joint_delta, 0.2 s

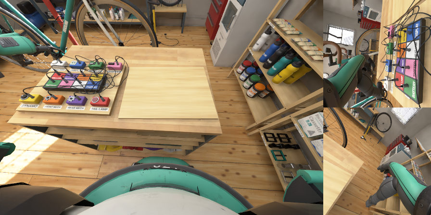R joints 108 50 -59 80 -108 98 -155, 573 -300 426, 0 0 -100, 100 0 0, 96, tips 15 -12 123, 21 106 124, 4 106 125, -13 107 122, -28 104 102. L joints 62 99 -62 95 108 -31 -64, 515 554 175, 43 39 -81, -74 67 -7, 31, tips 16 -15 108, 16 -79 109, 6 -43 75, -10 -40 66, -21 -39 59. Torso joints 252. Base. Head 3 53. Camera 123 4 468, 51 3 -86, 5 -100 -1

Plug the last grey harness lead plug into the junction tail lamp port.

R500499500498500499499500 L477571521603476518575501t500500500i500500500m500500500r500500500l500500500 T499 B500500500
